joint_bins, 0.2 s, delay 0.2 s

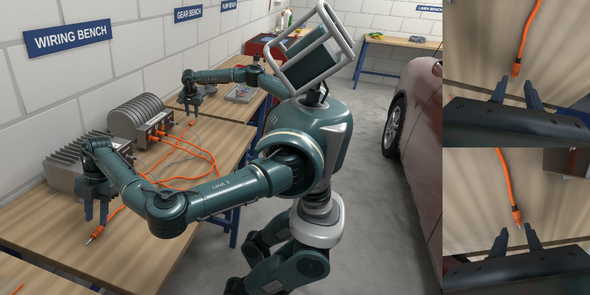R joints 97 38 -107 59 -93 86 -74, 596 -381 64, 2 -25 -97, 100 8 0, 34. L joints 79 52 -76 80 70 -103 120, 524 398 64, -2 26 -97, -100 -9 0, 34. Torso joints 379. Base. Camera 3 875 685, 28 -82 -50, -93 -35 6

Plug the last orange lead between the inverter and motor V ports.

124 125 122 125 130 119 128 80 122 127 126 125 125 136 128 80 129 128 128 128
